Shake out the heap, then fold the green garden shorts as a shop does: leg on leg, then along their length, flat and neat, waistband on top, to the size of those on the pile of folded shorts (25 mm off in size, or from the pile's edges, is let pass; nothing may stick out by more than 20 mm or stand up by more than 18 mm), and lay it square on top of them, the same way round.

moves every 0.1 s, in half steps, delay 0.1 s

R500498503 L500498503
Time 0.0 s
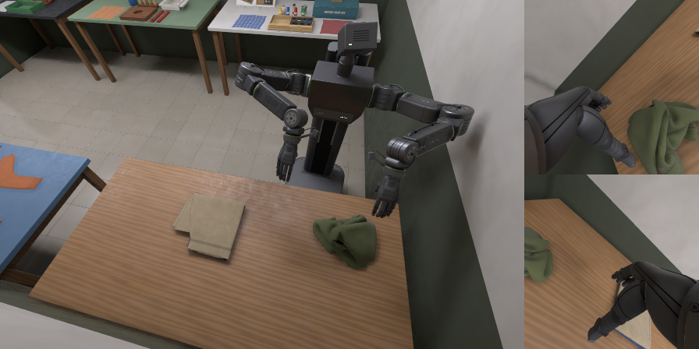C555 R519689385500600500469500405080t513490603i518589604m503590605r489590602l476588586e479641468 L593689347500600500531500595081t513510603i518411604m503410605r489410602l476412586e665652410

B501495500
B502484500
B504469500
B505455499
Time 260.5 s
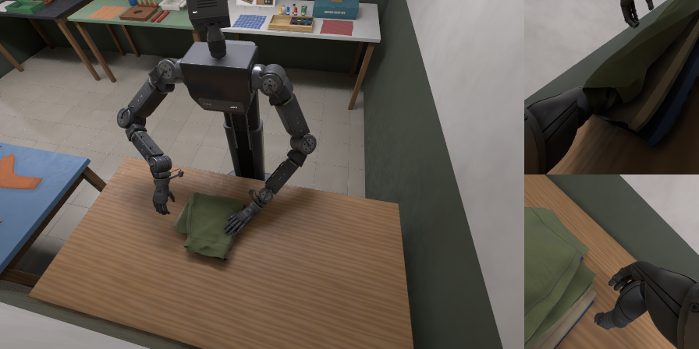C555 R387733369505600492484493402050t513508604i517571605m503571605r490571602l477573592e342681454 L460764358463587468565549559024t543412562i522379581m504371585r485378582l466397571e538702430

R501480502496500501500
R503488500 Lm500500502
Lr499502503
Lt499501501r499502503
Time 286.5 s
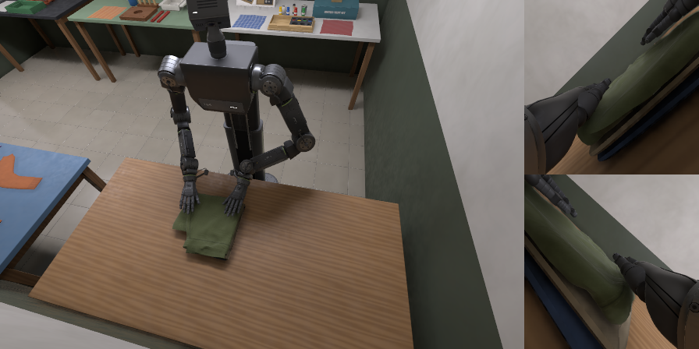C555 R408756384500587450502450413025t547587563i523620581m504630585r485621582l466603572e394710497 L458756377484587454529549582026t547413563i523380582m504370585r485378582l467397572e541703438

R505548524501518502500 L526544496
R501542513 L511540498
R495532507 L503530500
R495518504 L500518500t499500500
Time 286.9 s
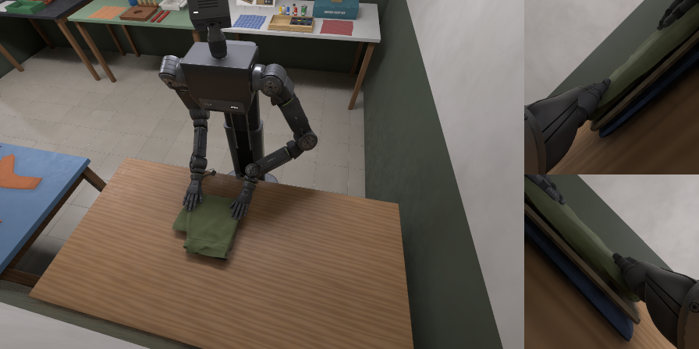C555 R409763388494587450493450414025t547587563i523620581m504630585r485621582l466603572e408710499 L463763376484587454529549582026t547413563i523380582m504369584r485378582l467397572e540703439

Lt499500500
Lm500501501
L500506500
Ri499500501 Lm500502501
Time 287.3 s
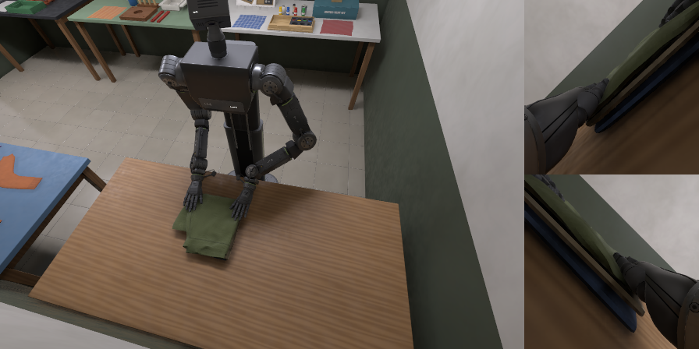C555 R408764388494587450493450414025t547588562i523621581m504630585r485621582l466603572e409710498 L463764376484587454529549582025t546412562i523379581m504369583r485378582l467397572e540703439

Rm500500498 Lt501501501i499501500m500503503
Lm500503503
R499510498i500499500m499500498 L500510500
R499514498i500501499m499501497 L500514500t502501501
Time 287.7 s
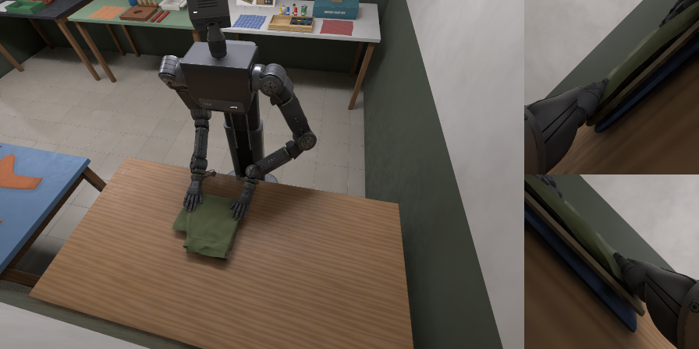C555 R408764388494587450493450414025t547588562i522621581m504629585r485621582l466603572e409710498 L463764376484587454529549582024t546412562i522380581m504371585r485378582l467397572e540703439

R499518498t500499502i500499500m499501497 L498516501
R499518498m500502495 L500516500t501501502i500501502
R499518498m500503494 L499518498
R497520500t501498503m500503493 Lt501502503
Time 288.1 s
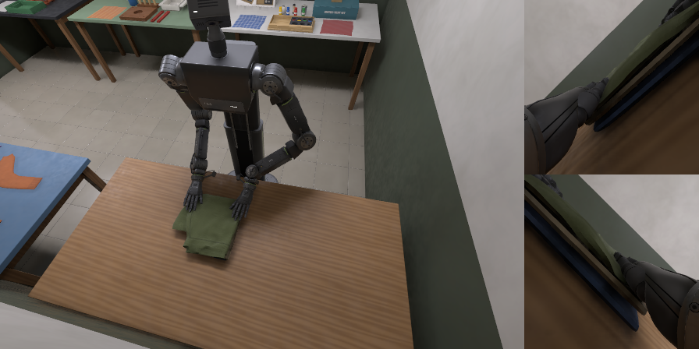C555 R408764388495586450493449414024t546589561i522621580m503630585r485621582l466603572e410710498 L463764377484587453529549582024t547412561i522379580m504371585r485378582l467397572e539703439

R496522498i500499502m500503493 L500518497t502503503m500502503
L500520497
R496522498m500497504 Lt502503504
Ri500498503m500496507 Li500502503
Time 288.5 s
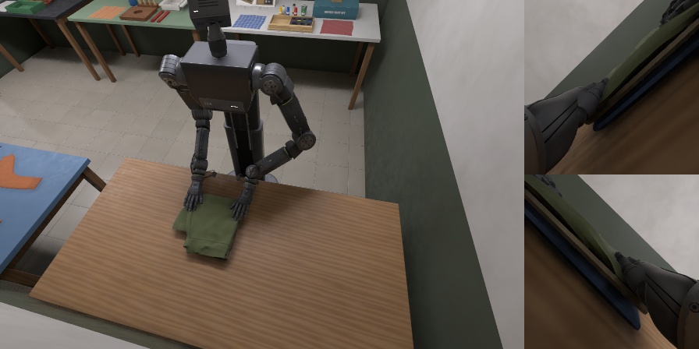C555 R409765388495586449492449414025t546589560i522622580m504633578r485621581l466603572e410710497 L463764376483587453528550582024t546411560i523379580m504370585r485378582l467397572e539704439

Rt502496505 Lt502504505m499503504
R496522498t502496506i500497503 L500520497
Rt503495506i501499502m500498503 Lt502504505i500501501m500504504
R496524498t503494508i500498502 L502522499t503504505m500502502
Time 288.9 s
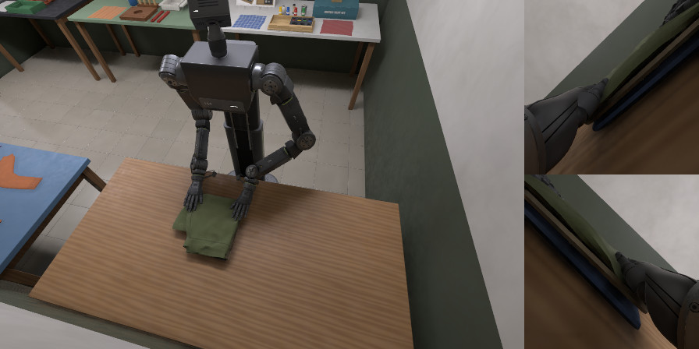C555 R409765388496586449492449414024t545589560i522621581m504630584r485621581l466603572e410710497 L463764376483587453528550582025t545412561i522379581m503370585r485378582l467397572e539704439

Ri500497503m500498503 Lm500503502
R496522498t504493508 Lt503504505m500504503
Li500501500
Rt504493508 Lt503505505i501501500
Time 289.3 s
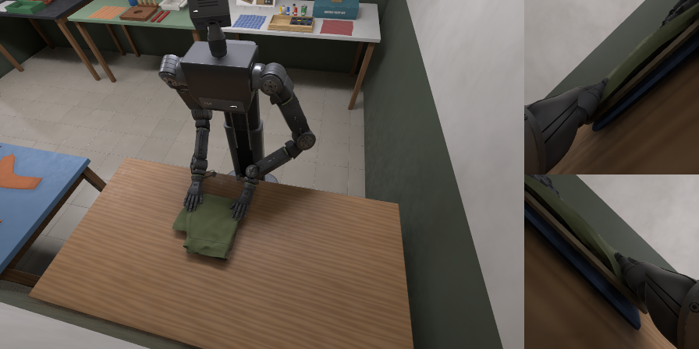C555 R409765388496586449492449414024t545589561i522621581m504629585r485621581l466603572e410710497 L463764377483587453528550582024t546412562i522379581m503371585r485378582l467397572e539704440

Ri500497503 Li501501499m500504504
Rm500498502 L502520496i501501499m500503504
Rt504493508 Lt504505505i500500498
R496522498 L500522500i500499497
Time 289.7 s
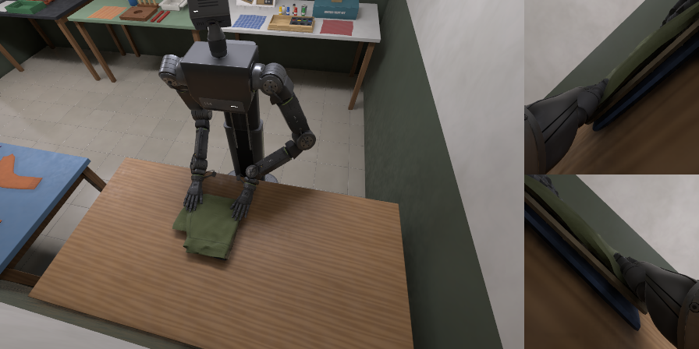C555 R409765388496586449492449414024t545588562i523620581m504629586r485621581l466603572e410710497 L463764376483587453528550582024t546412562i523379581m504372586r485378582l467397572e539704439

Rt505493508 L500522500t504505505i500499496
Li500498495
Li500499496m499503503
Rt504493508 Li500500499
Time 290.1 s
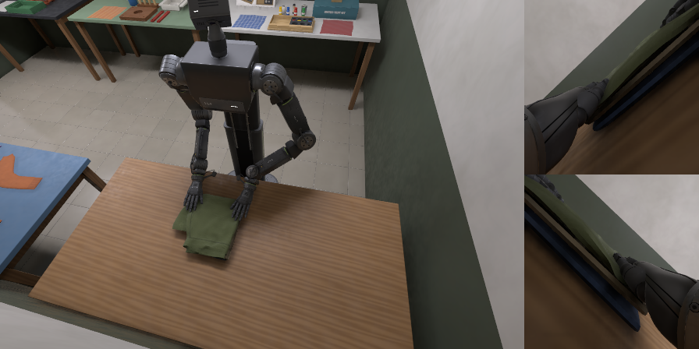C555 R409764388496586449492449414024t546587563i522620582m504629586r485621581l466603572e410710498 L463764376482587453528550582026t546413562i523377577m504372586r485378582l467397572e539704439

Ri500499502 L499522498500500494500i500502504m499503504
Rt505492508 Lt504506506
Ri501499502 Lt503505506i500502504m499503504
Rt506492507 Lt502505506i499502503
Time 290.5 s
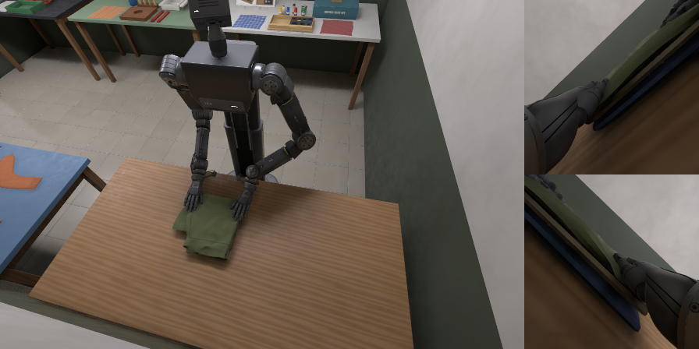C555 R409764388496586449492449414024t545587563i522620582m503629586r485621581l466603572e410710497 L463764376483587453527550582026t546413562i523378579m504371586r485378582l467397572e539704440

Rt507493505i501499501 L500522500
Rt507493505i500500499 Lt501504506i499502502m499503503
Rt507493505 Lt500504505i500502502
Rm499499501 Li500502502
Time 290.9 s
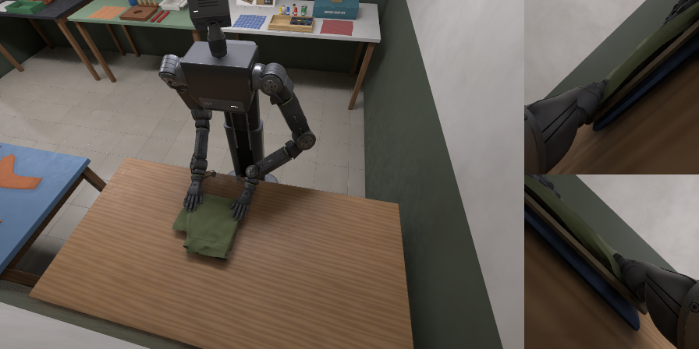C555 R408764388496586449492449414024t546587563i524620582m504629586r485621581l466603572e410710497 L463764376482586453528550582025t546413563i522379580m503371586r485378582l467397572e539704440

R497518500 L502518499
R498512501t507493506i499500499 L500510500t500503505i500502503
R498500501i498500499 L500498500502500493500t499503505
R498488501505498506500i498500498m498499501e474500510 L500486503t498502505
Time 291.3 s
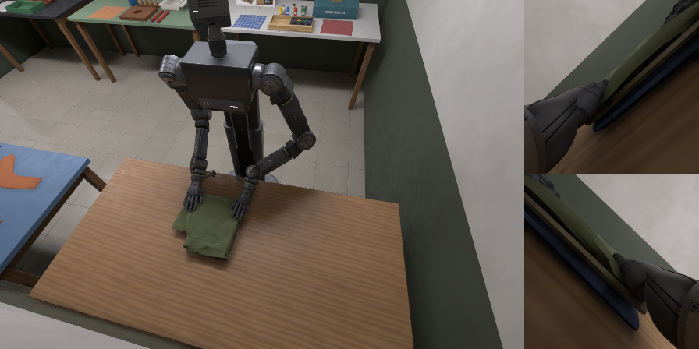C555 R408764388496586449492449414025t547587563i524620582m504629586r485621581l466603572e409710498 L463764376483587453528550582025t544413563i522379581m503372586r485378582l467397572e539704440

R498478504i498500498e462498512 L501476504499500493500t496501503m500502502
R499470508t504496503i499501497 L502468509t497500502m500501501
R499468517t503498501i500502496m500501500 L506466516t498500500i500499499m500499500
R500470527t500499500i501502497m501501499 L510468526t501499499m501498498
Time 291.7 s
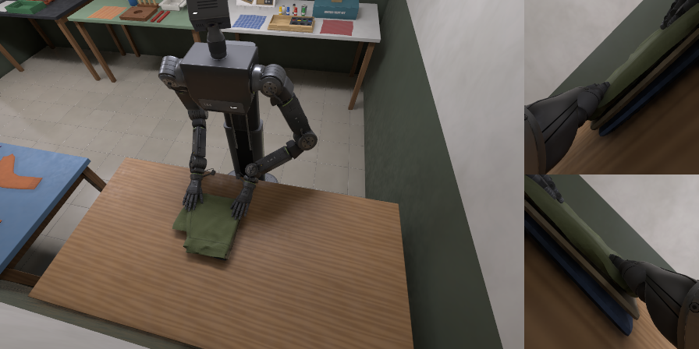C555 R408760389495587451494451413029t551582568i522619584m503628587r485621581l466603572e403709501 L463760377486587453529549582024t542414567i522381583m503373588r485378582l467397572e542702440

R498476528t496504498 L511476528t504499497i500499498
R498484525t495505496 L510486523t504499496
R499492517t497505496 L505494514t503499497m500499499
Rt498503497
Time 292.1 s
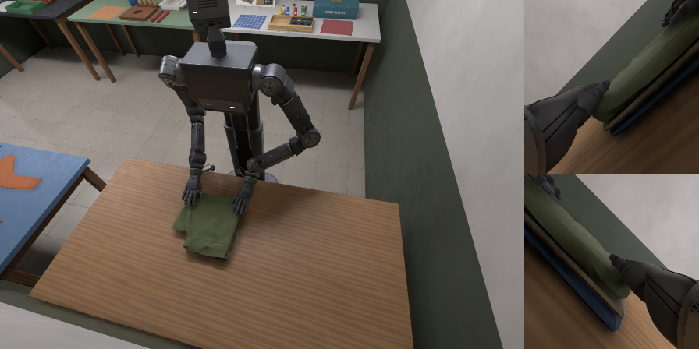C555 R408756393494587451494451413026t548585565i522619584m504629586r485621581l466603572e401707505 L465756381486587453530549582024t545413563i522380581m504372586r485378582l467397572e545701442

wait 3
Lt501500500
R498502501t501500500
hold
Rt499500500
R500502500t498501500 Lt499500500
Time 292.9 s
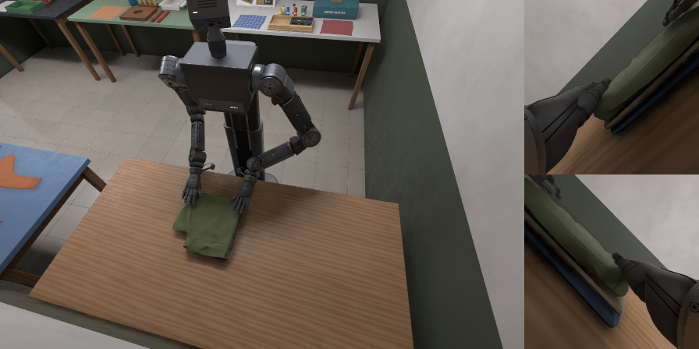C555 R408757394494587451494451413024t548587563i522619584m504629586r485621581l466603572e402707506 L465756381486587453530549582025t548413562i522380581m504371586r485378582l467397572e545701442

Rt497501500
Rt496502500
Rt499500500
R498496501t501500500 L498498501
R498488501502500499500t504499500 L500490503
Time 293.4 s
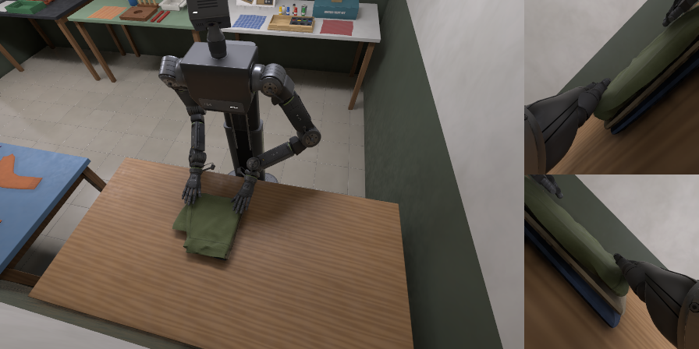C555 R408757393494587451494451413024t546588563i522619584m504629586r485621581l466603572e402707505 L465756381486587453530549582025t547413562i522380581m504371586r485378582l467397572e545701442

R497472503504500499500 L501474502503500500500t501500500
R494450502506500498500t501500500 L504452502506502500500
R493430504507498496500t499500500 L507432499510504499500t499500500e534470475
R490410504512498495500 L507414496513506499500t499500500e542462466
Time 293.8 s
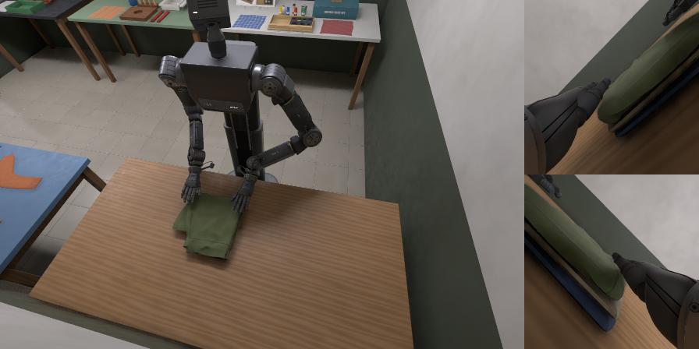C555 R407751394495588453494453412025t548587563i522619583m504629586r485621581l466603572e394707506 L465751382486588455530547583025t548413562i522380581m504371586r485378582l467397572e548698441

R487400501516496494500t500500499 L509402492517506498500e543454455
R485394498522496492500t499501500 L509396489524508497500
R482392495527496492500t498501500 L510394484529510496500
R479394492529496491500 L507394478530510495500
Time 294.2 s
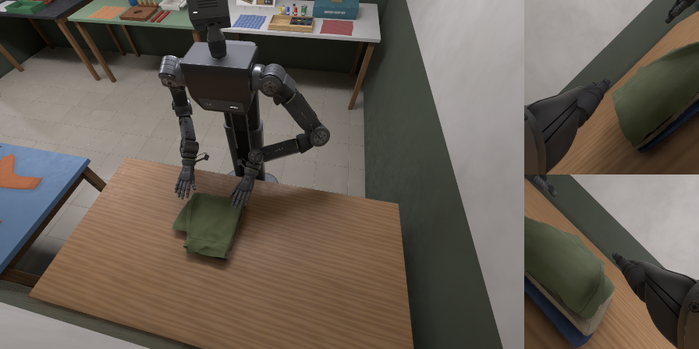C555 R405735394499593462493462408024t547587562i522619583m504629586r485621581l466603572e378706501 L467735380485593466533538586025t547413562i522380581m504371586r485378582l467397572e555690432

R477394489532496491500t500499500 L506394473532510494500
R474394485532494491500t501500500e439500394 L506394468532510494500
R479396482527492492500e399472373 L506400468530510495500
R480416483523494493500e338410366 L505416472526508496500
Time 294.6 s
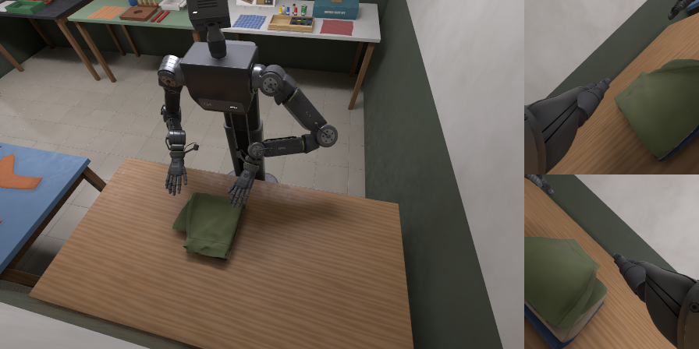C555 R402719392504597477494477403024t547587562i522619583m504629586r485621581l466603572e371706489 L468719376487597481539523589025t547413562i522380581m504371586r485378582l467397572e557683423

R477434486520498496500e324372378 L503432476521506497500
R472450492517502495500e356366405 L501446480516504497500
R476460494514502495500e409396436 L502458485511504498500
R483470496510502496500e447428461 L504468489509502498500
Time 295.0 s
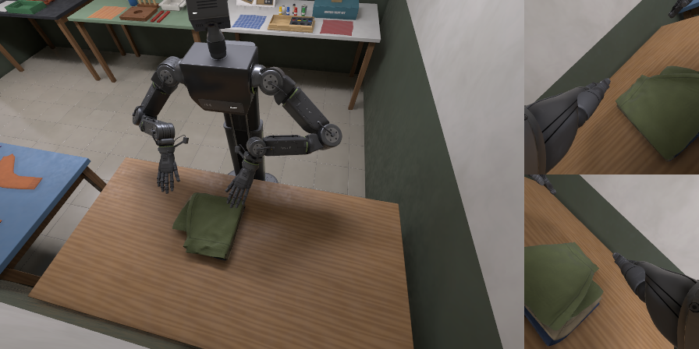C555 R398706390508599491496491400024t547587562i522619583m504629586r485621581l466603572e342685466 L469706371489599496543509590025t547413562i522380581m504371586r485378582l467397572e557675413

R492482497506500498500e473460478 L503480495506502500500
hold
hold
hold
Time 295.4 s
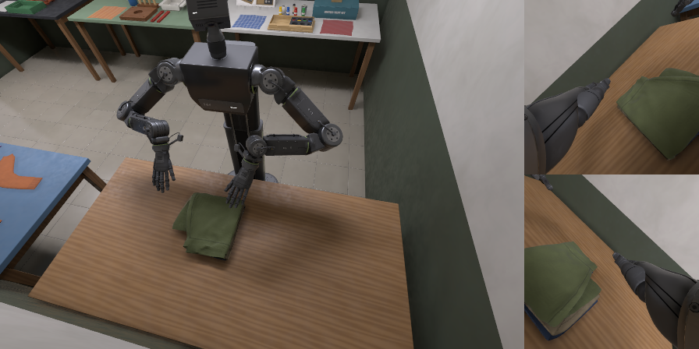C555 R397703389509599494496495400024t547587562i522619583m504629586r485621581l466603572e338680464 L469703370489599499544506590025t547413562i522380581m504371586r485378582l467397572e557674412

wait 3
R501498502 L503498503
hold
hold
L500500503
R500498503
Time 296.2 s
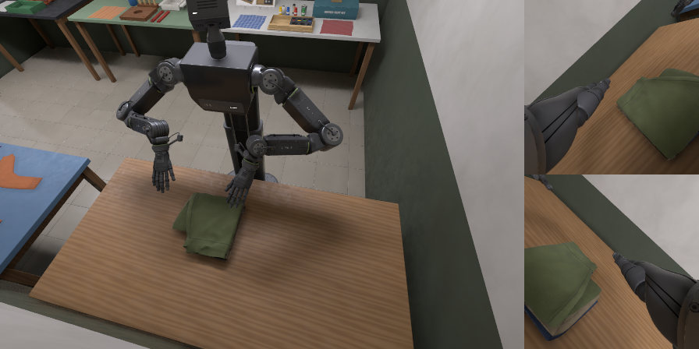C555 R397702389509599494496495400024t547587562i522619583m504629586r485621581l466603572e339680463 L469703370489599499544506590025t547413562i522380581m504371586r485378582l467397572e557674412

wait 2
R503504500
R507512499496500501500e500500500
R514530495490500501500e501500504
R521548490484502500500e506512510
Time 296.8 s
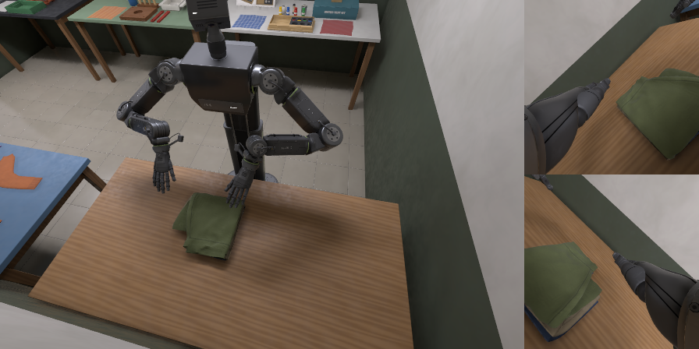C555 R398704388509599492496493400024t547587562i522619583m504629586r485621581l466603572e339680464 L469703370489599499544506590025t547413562i522380581m504371586r485378582l467397572e557674412

R527568485479502500500
R531584484473502500500
R534592484472502501500e550566542
R534596484469502501500
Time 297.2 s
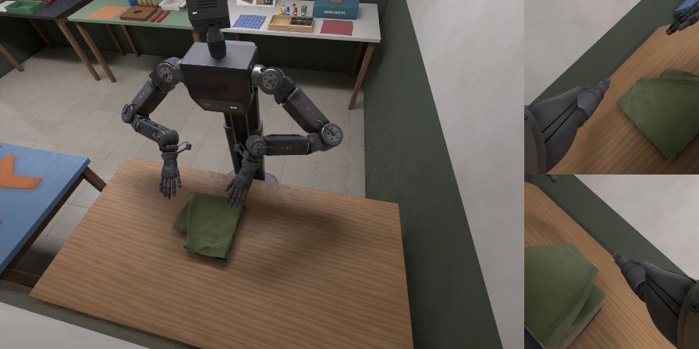C555 R402717385509597479495479402024t547587562i522619583m504629586r485621581l466603572e343687468 L469703370489599499544506590025t547413562i522380581m504371586r485378582l467397572e557674412

R532598485469502501500
R531600486469502501500
R531600486472502501500
R529600485474502501500
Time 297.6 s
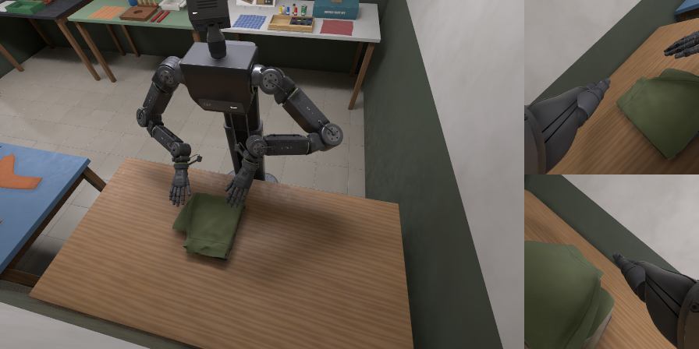C555 R407732381508593464494464407024t547587562i522619583m504629586r485621581l466603572e351695474 L469703370489599499544506590025t547413562i522380581m504371586r485378582l467397572e557674412

R528602486477502501500e576550524
R524602487480502501500e578546519
R518598493486502502500e573538516
R509588498e563528511
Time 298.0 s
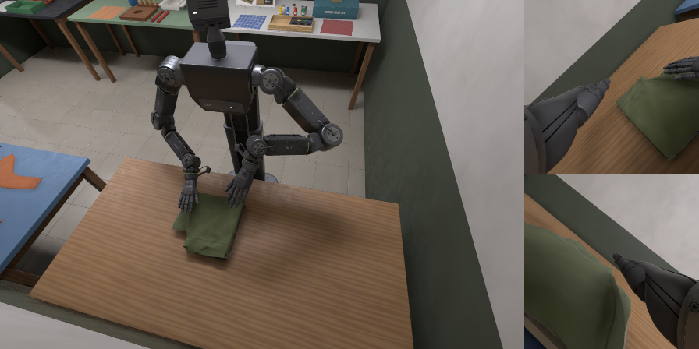C555 R412751378507587451493452413024t547587562i522619583m504629586r485621581l466603572e367706479 L470703370489599499544506590025t547413562i522380581m504371586r485378582l467397572e557674412

R501570502e543518507
R497550503e528512505
R495528504e515506502
Re506502500
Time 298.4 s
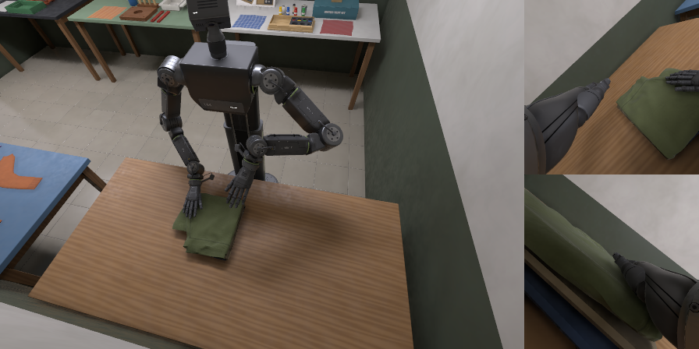C555 R412760378506586450493451413024t547587562i522619583m504629586r485621581l466603572e372708480 L470703370489599499544506590025t547413562i522380581m504371586r485378582l467397572e557674412

hold
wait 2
R500500503499500498500
hold
R501506502
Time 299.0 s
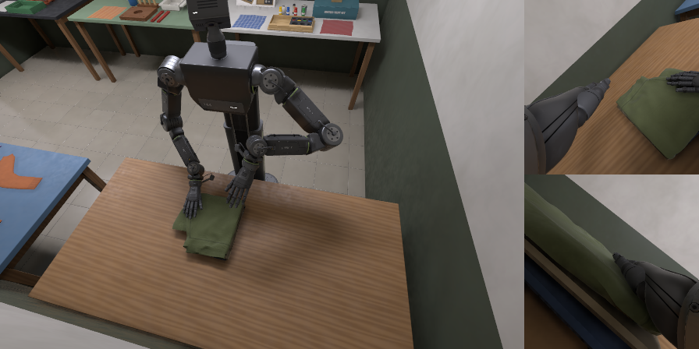C555 R412761378506586450493451413024t547587562i522619583m504629586r485621581l466603572e373708480 L470703370489599499544506590025t547413562i522380581m504371586r485378582l467397572e557674412

R500510500
R500516500
R501518502
R501518502
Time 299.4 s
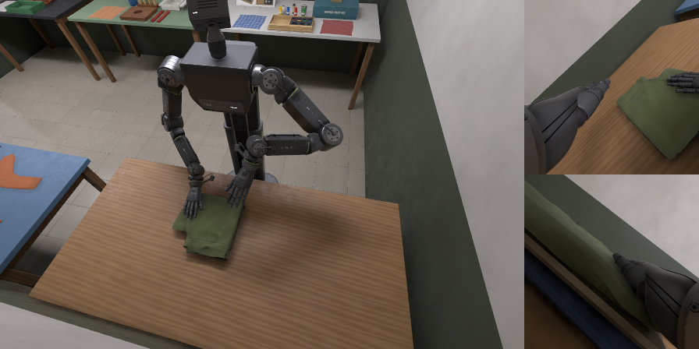C555 R412763378507586450492450414024t547587562i522619583m504629585r485621581l466603572e374709480 L470703370489599499544506590025t547413562i522380581m504371586r485378582l467397572e557674412

R501516502
R501516502t501499500
R503518500i500501498r500500501
R503520500t501499501i500502497m500499501
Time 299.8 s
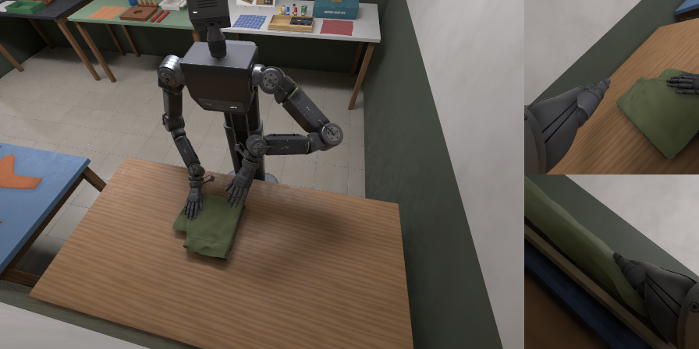C555 R412764378507586450492450414024t546588562i522620582m504630585r485622581l466603571e375709480 L470702371489599499544506590025t547413562i522380581m504371586r485378582l467397572e557674412

R503520500m500499502
R503520500
Ri500501496m500498503
Rt502499501r501498502
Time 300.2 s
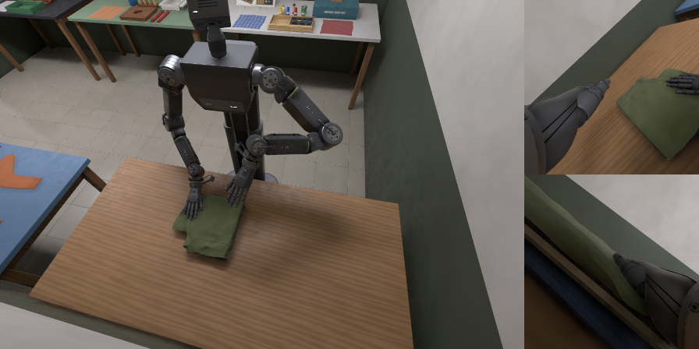C555 R412764378508587450492451413025t546588562i522621581m504630584r485623581l466603571e375709480 L470702371489599499544506590025t547413562i522380581m504371586r485378582l467397572e557674412

hold
Ri500499501m500497502
Rt502499501i500498503r501498502
hold
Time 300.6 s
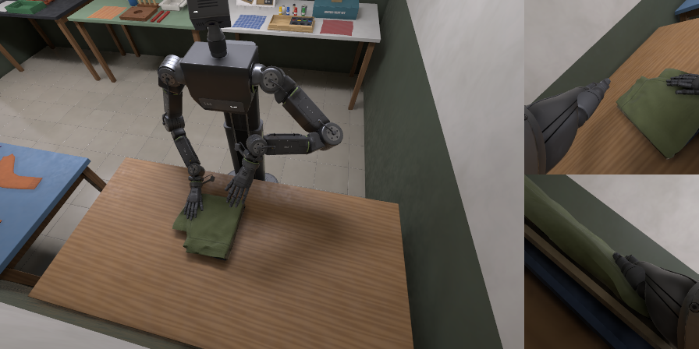C555 R412764378508587451492451413025t547587562i522621579m503630584r485622581l466603571e375709480 L470702371489599499544506590025t547413562i522380581m504371586r485378582l467397572e557674412

Rt502499501i500498503r501498503l501500501
Rt500500501i500498503
Rm500497503l501499502
Ri500499502m500497504
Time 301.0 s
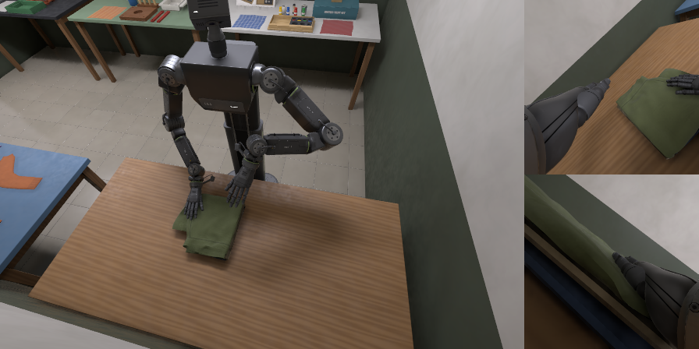C555 R412764378508587451492451413025t548587562i522620581m504629584r485622582l467604571e375709480 L470702371489599499544506590025t547413562i522380581m504371586r485378582l467397572e557674412

Ri500500501
Rr501498502l500499501
Rm500497504
Ri500499501r501498502l500499500
Rl499500500
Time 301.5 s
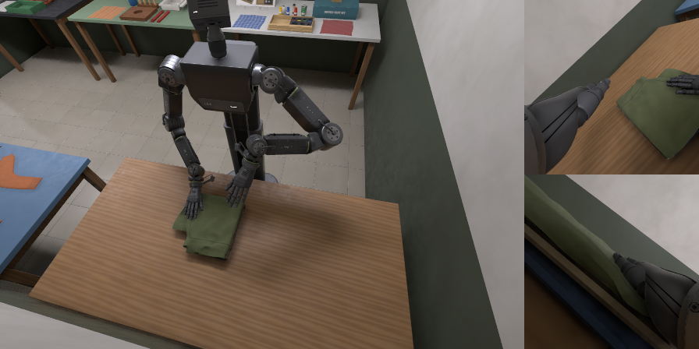C555 R412764378508586450492451413025t547587562i522621581m504629585r485622582l467603572e375709480 L470702371489599499544506590025t547413562i522380581m504371586r485378582l467397572e557674412

Rl499499500
hold
hold
hold
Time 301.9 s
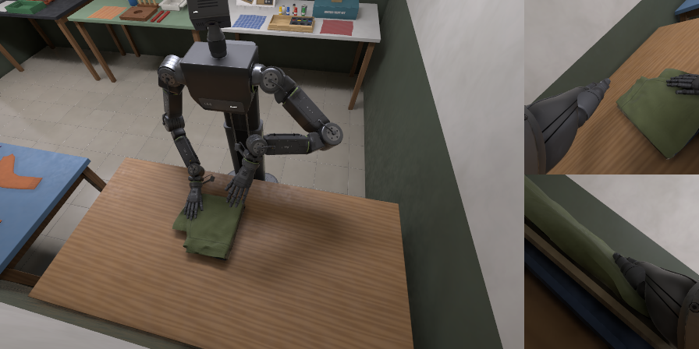C555 R412764378508586450492451413025t547587562i522620581m504629585r485622582l466603571e375709480 L470702371489599499544506590025t547413562i522380581m504371586r485378582l467397572e557674412

Ri501500501r501497502l500499501
Rl500499502
R503522500
Rr500498503
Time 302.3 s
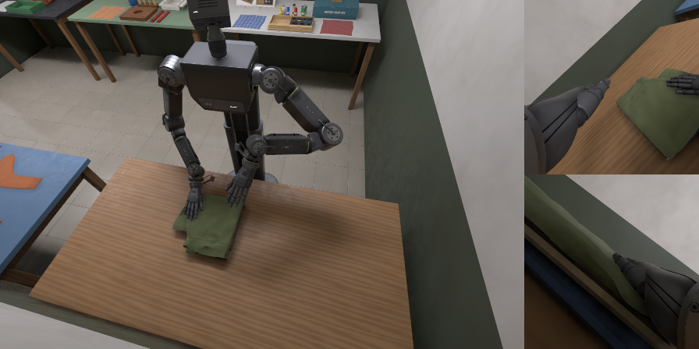C555 R412764378508586450492451413025t547587562i523621581m504629585r486621581l466603571e375709480 L470702371489599499544506590025t547413562i522380581m504371586r485378582l467397572e557674412

R503520500i500499500m500496504r500497504
Ri499500500r500498503
Ri500499501
hold
hold
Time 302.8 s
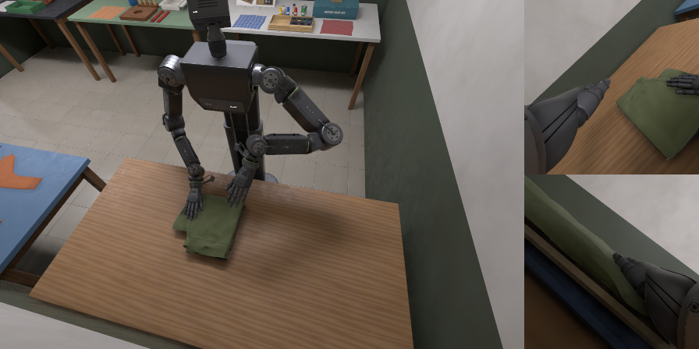C555 R412764378508586450492451413025t547587562i523621581m504629585r485622582l466603572e375709480 L470702371489599499544506590025t547413562i522380581m504371586r485378582l467397572e557674412

Ri500499501
Rm499497504l501499501
hold
Rm499496504
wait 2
Ri499499501
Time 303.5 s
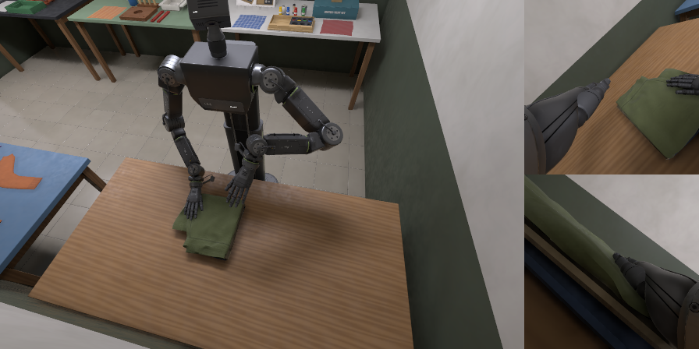C555 R412764378508586450492451413025t547587562i522620581m504629585r485622582l467603572e375709480 L470702371489599499544506590025t547413562i522380581m504371586r485378582l467397572e557674412

hold
Rl500500501
hold
Ri500499501
Rl499500500
Rl500500499
hold
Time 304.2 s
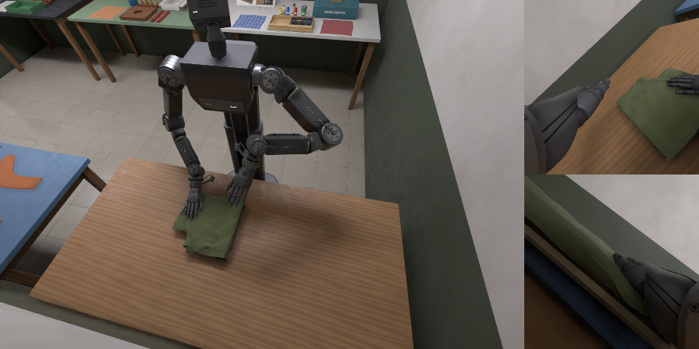C555 R412764378508586450492451413025t547587562i522620581m504629585r485622582l467603571e375709480 L470702371489599499544506590025t547413562i522380581m504371586r485378582l467397572e557674412

hold
R500500500t501499501l500500499
R500494500498502504500
R498470501m500497504l500500499
R494440505497502505500l499501497
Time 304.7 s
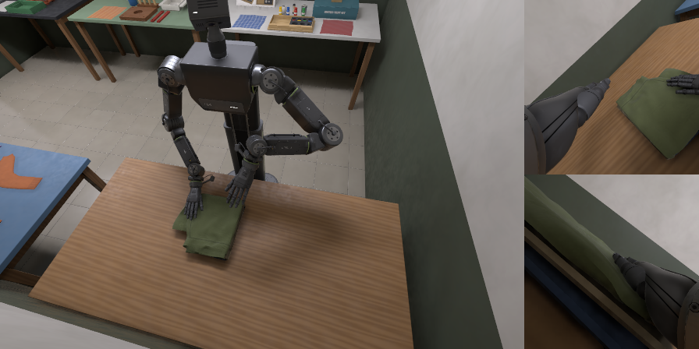C555 R412763378506587450492451413024t547587563i522620582m503627587r485620583l467602573e375709480 L470703370489599499544506590025t547413562i522380581m504371586r485378582l467397572e557674412

R489406509503502503500i500501500r500501500l499501498
R485386510510500502500t500500499m500502498r500502498e424464489
R481376511521498500500t499501499m500503497l500502498e410454470
R478378514528496499500m500502497l500502498e408446458
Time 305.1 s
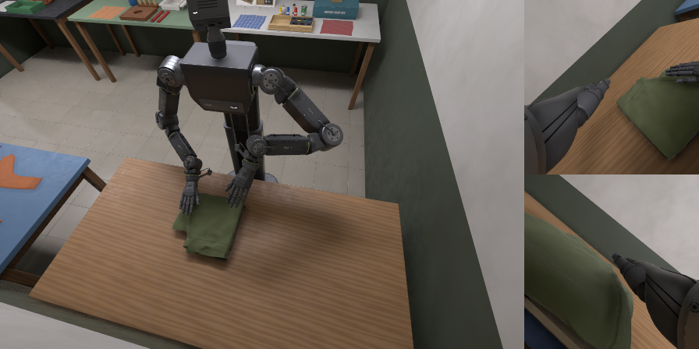C555 R409745379505589454492454411025t547587563i522621582m503628587r485621582l466602574e364704479 L470702371489599499544506590025t547413562i522380581m504371586r485378582l467397572e557674412

R473378518534496499500i500501499m500502497e414442453
R470380524536496498500l500501498e421440452
R466378527536496498500m500502497l500501498e428438451
R463382530536496498500i500501499e434436452
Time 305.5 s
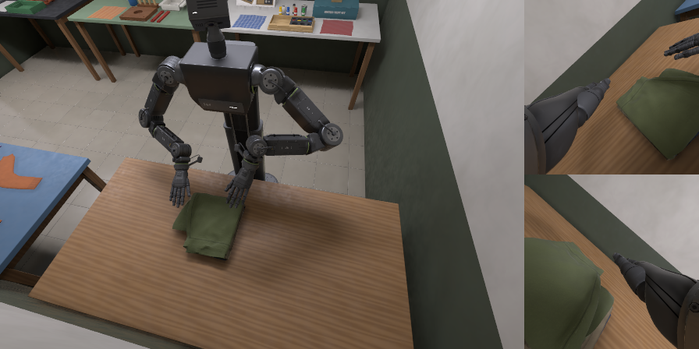C555 R404725383507596472493473404024t547587562i522621581m503627588r485622582l467603573e350694472 L469703370489599499544506590025t547413562i522380581m504371586r485378582l467397572e557674412

R461390529533496498500l500501498
R464404526528496499500m500502497e448432458
R470426521521498500500e457438466
R479448516516498500500e466450474
